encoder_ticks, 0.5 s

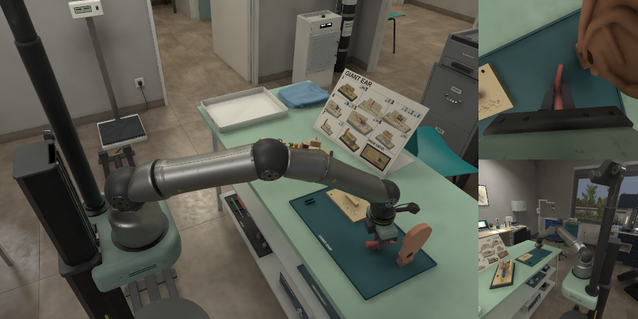R joints 31 67 16 57 -18 48 3, 706 -285 34, 16 -5 -98, -31 -95 0, 13. Torso joints 571. Base. Camera 48 -720 920, 31 71 -63, 91 -42 -2
2398,2813,2228,2693,1844,2595,2085,13,571,0,0,2048

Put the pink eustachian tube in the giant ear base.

2398,2775,2245,2723,1828,2607,2115,0,572,0,0,2048
